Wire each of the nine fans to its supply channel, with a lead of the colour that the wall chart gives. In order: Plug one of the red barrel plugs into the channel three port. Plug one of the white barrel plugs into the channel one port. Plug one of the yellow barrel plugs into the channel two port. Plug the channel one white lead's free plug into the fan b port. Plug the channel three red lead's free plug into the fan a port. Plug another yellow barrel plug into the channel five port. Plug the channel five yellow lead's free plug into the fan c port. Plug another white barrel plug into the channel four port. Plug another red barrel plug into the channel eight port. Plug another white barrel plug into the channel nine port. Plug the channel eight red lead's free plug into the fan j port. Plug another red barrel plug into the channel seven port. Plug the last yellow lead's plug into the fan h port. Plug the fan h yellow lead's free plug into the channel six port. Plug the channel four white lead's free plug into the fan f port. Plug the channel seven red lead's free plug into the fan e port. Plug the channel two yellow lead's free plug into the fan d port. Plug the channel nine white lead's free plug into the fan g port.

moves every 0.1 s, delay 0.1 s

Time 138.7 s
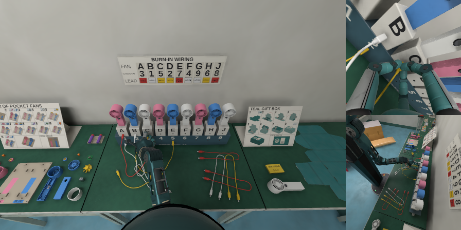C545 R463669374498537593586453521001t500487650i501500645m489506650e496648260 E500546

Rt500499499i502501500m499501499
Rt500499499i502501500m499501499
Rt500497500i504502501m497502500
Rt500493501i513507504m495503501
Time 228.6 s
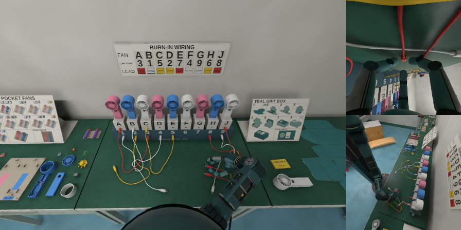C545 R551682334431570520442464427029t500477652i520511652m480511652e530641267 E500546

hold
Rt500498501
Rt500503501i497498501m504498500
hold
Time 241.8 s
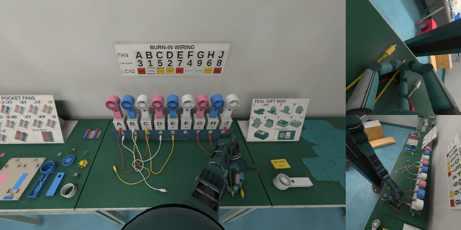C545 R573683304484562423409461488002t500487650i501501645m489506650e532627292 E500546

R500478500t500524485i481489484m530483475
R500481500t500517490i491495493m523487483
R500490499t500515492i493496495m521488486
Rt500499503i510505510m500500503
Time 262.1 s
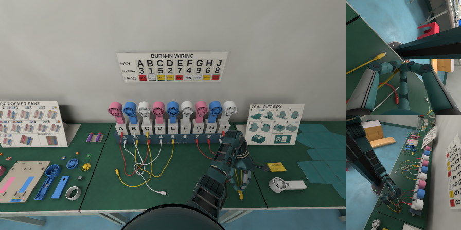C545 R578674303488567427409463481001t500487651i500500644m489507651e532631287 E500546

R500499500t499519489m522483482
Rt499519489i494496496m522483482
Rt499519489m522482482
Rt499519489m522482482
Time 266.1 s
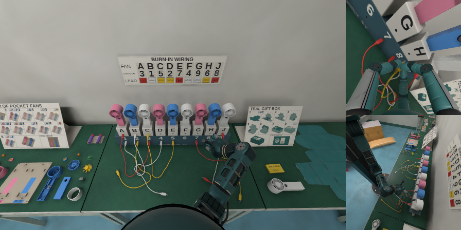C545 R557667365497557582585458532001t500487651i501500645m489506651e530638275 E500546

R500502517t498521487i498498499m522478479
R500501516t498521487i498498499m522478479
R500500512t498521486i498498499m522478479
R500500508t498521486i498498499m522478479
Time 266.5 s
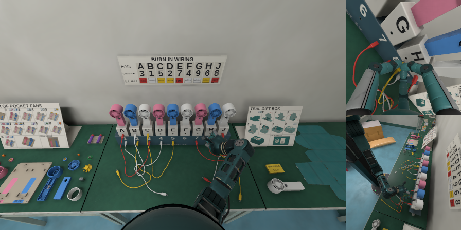C545 R557668371496556583585458533001t500487651i501500645m489506651e532636279 E500546

R500501505t498521486i498498499m522478479
R500502504t498521487i498498499m522478479
R500501505t498521487i498498499m522478479
R500500507t498524484i494496496m525476475
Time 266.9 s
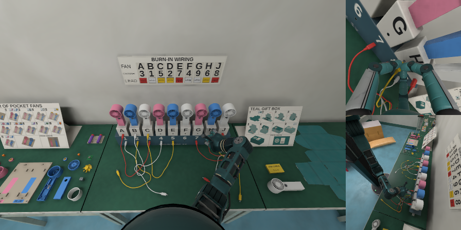C545 R557668374496556583585458532001t500487650i501501645m489506651e533634281 E500546

R500500509t498526482i491494494m528475471
R500500510t498529479i488493491m531474467
R500501511t498529480m531474468
R500501513t498526483i489493492m530474470
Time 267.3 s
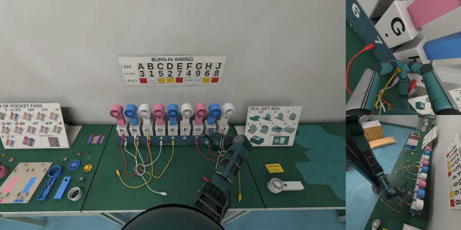C545 R557668376496556583585458533000t500488650i501500644m489506650e533633284 E500546

Rt498526482m529475471
Rt498526483m530474470
R500501506i481489483m532482472
R500501502
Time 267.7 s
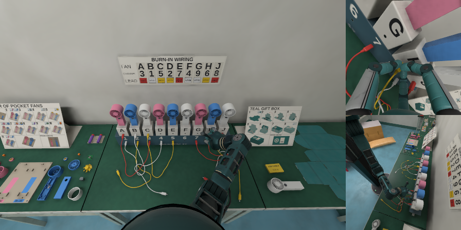C545 R557668377496556583585458533000t500488650i500500644m489506650e534633285 E500546

R500501499
R500501497
R500501497
Rt500522486i485492487m528484477
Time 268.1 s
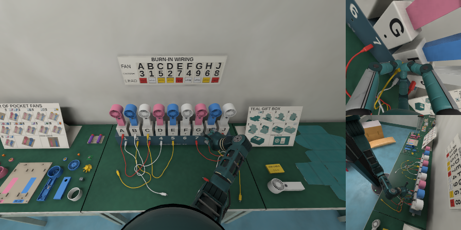C545 R557668376496556583585458532000t500488650i500500644m489506650e533633282 E500546

R501501497t500521488i487493489m526485480
Rt500523485i484491486m529483476
Rt500522487i485491487m527484479
R501500499t500510495i493496495m512493493
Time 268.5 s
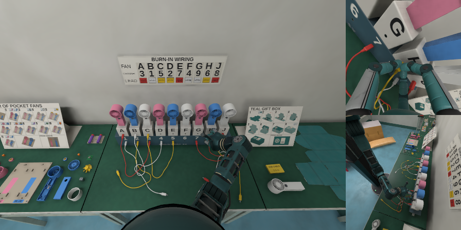C545 R557668375496555583585458532001t500487651i500500644m489506651e533634282 E500546

R501500500t500499500i501500500m499500500
Ri501501500
Rt500499499i502501500m499501499
R500501500t500499499i503502500m499501499
Rt500496500i506503502m496502500
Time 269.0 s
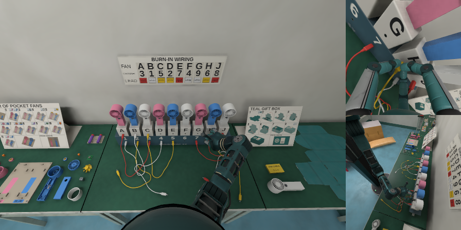C545 R558668376496556583585458532005t500484651i501501644m487507651e533633283 E500546

R499500500t500493501i511507505m495503501
Rt500493501i513507506m495503501
Rt500497501i511506505m497502501
R500499501i511507505m498501501
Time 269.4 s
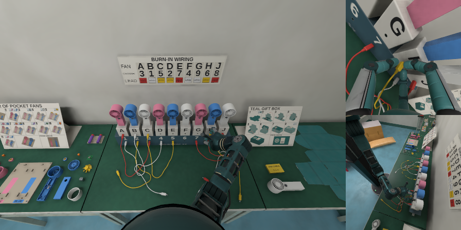C545 R557669375496556583585458532019t500478652i509505647m482510651e533634282 E500546

R500498501i512507506
R500496498i513507505
R500493494i513508505
R501487489i513507504
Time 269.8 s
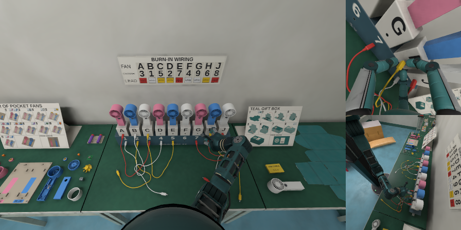C545 R557668374496556583585458532025t500477652i515509651m481511652e533634282 E500546

R502486484501497498500
R505494480504489493500i501501500
R509504479506482489500i495497498
R512510479507478487500i494496498
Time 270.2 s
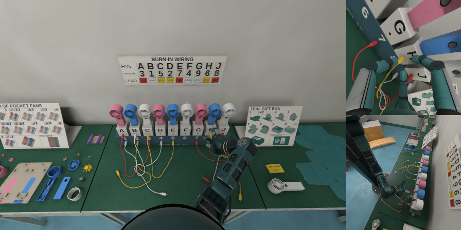C545 R558664368493554584580453537034t500477652i527515655m481511652e533636278 E500546

R512512480507476485500
R512514481507476485500i497498499
R511514481505475485500
R510513481503474486500
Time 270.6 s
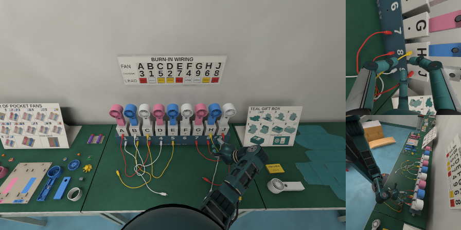C545 R563669359474548584553434554029t500477652i521512653m481511652e538634276 E500546

R508512481502473486500
R508510481500473487500
R508508481498473487500
R507506480497473488500
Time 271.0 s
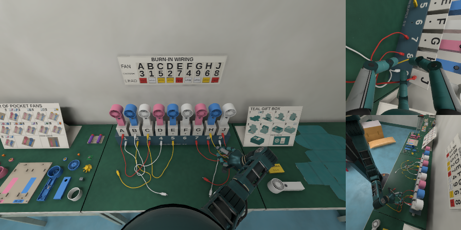C545 R566674350453552571515425565029t500477652i520511652m481511652e545629279 E500546

R506506480496473489500
R506505480495472489500
R507505481495472489500
R507504481495472490500
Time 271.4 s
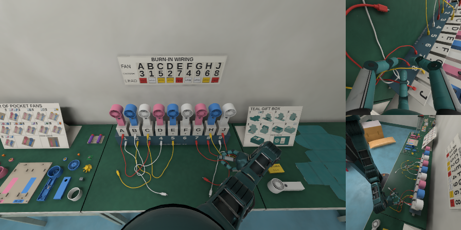C545 R569677341439564546476429566029t500477652i520511652m481511652e549622284 E500546

R507504481494472491500
R507504482493472491500
R508505483493472491500
R509505483493472492500
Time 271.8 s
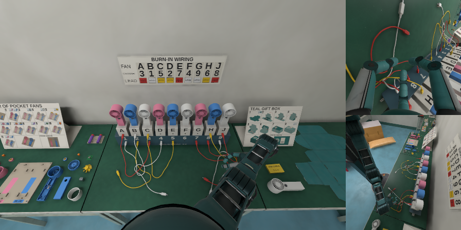C545 R572679332436575514441440554029t500477652i520511652m481511652e551617289 E500546

R509505484493472493500
R510505485492472493500
R510506485492472493500
R511506486492472494500
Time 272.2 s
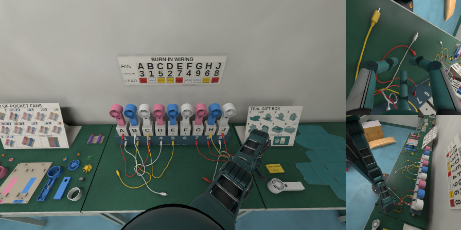C545 R576682324445581480418452530029t500477652i520511652m481511652e549614293 E500546

R511507486491472494500
R512507488490473494500
R512508488490473494500
R512508489490473495500
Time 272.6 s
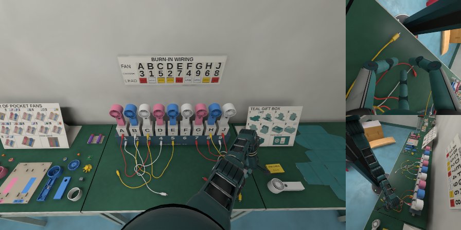C545 R582684317467580451408462499029t500477652i520511652m481511652e544616296 E500546

R511508490490476496500
R509506493492481497500
R506504495495486498500
R503503498
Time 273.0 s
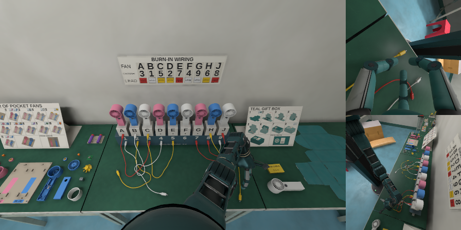C545 R588687312492573432411465472029t500477652i520511652m481511652e539621295 E500546

R501501500499498499500
R500500500
hold
R499502496500501500500
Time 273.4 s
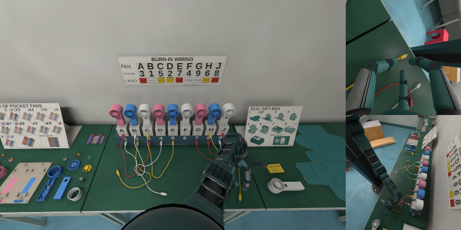C545 R589688312498572430412465467029t500477652i520511652m481511652e538622295 E500546

R498506486501502500500
R497511478501503500500
R496516476500504500500
R497518479500504500500
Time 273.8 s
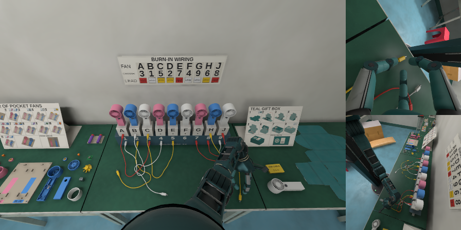C545 R588690307496572431411466469029t500477652i520511652m481511652e536627290 E500546

R498517487
R499513495
R499509498
R500505499
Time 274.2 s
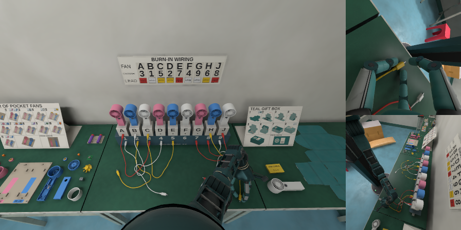C545 R587697301493572431410465472029t500477652i520511652m481511652e535630286 E500546

R499504499
Rt500502501i497498500m503498500
Ri496498500
Rt500503501i496498500m503498500
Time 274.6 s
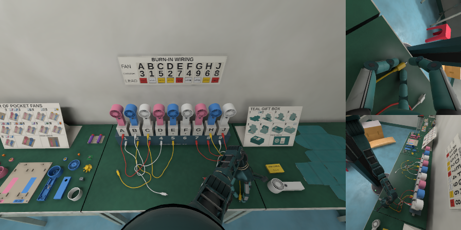C545 R588698301494572431410466472026t500480651i519511652m482511652e536629287 E500546

R498503499t500503501i496498500m503498500
Rt500507497i489494494m511494495
Rt500518490i475486483m524486484
R499499500t500526483i468482473m533481472
